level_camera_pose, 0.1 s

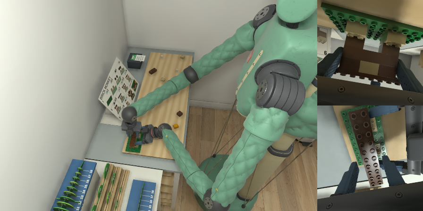R -167 1224 791, 0 100 0, 99 0 -13, 46. L -153 1278 815, -86 49 11, -13 0 -99, 95. Base. Camera 2112, -1 77 64, 100 1 0
R458806448500600500599500487046 L462820454414549511487500401095 B500500500

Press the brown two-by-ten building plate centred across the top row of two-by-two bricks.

R457806439500600500599501487048 L461821454414549511487500401085
